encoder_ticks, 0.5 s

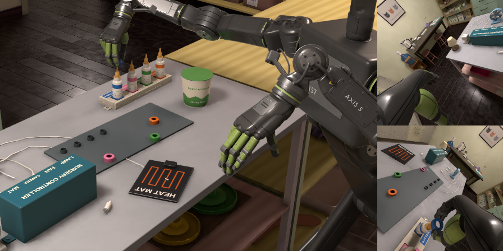R joints 66 65 -20 28 80 -96 -80, 436 -653 1016, 1 1 -100, 79 61 1, 23, tips 15 21 124, 24 59 125, 7 60 126, -10 43 56, -22 42 50. L joints 92 58 -57 110 74 -98 46, 483 267 1185, 0 0 -100, -100 0 0, 96, tips 15 12 123, 21 -106 124, 4 -106 125, -13 -107 122, -28 -104 102. Torso joints 448. Base. Camera 1068 1163 1840, -39 -78 -48, -90 43 4
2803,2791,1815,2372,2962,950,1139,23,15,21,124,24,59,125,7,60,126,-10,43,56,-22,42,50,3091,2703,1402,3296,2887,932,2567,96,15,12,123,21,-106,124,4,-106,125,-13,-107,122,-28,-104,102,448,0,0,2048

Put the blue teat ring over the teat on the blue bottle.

2781,2784,1823,2370,2968,968,1131,9,16,40,120,22,50,122,6,50,122,-10,42,56,-21,41,51,3091,2703,1402,3295,2886,932,2567,96,15,12,123,21,-106,124,4,-106,125,-13,-107,122,-28,-104,102,448,0,0,2048
